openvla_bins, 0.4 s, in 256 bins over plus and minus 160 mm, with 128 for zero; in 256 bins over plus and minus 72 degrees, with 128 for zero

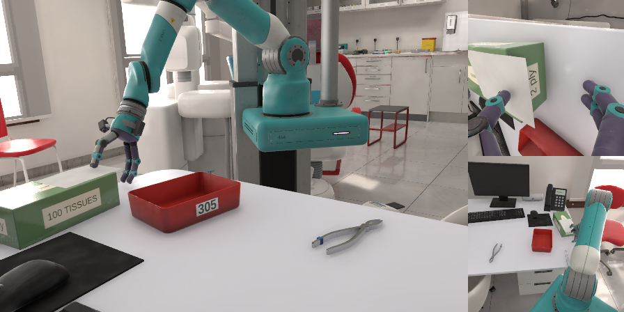R -264 30 883, -25 93 -26, 44 35 83, 86, tips 0 -50 122, 10 50 123, -10 50 123. Camera 293, -4 -97 -25

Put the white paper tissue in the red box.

126 125 125 128 128 128 170 128 131 128 128 122 128 128 122 128
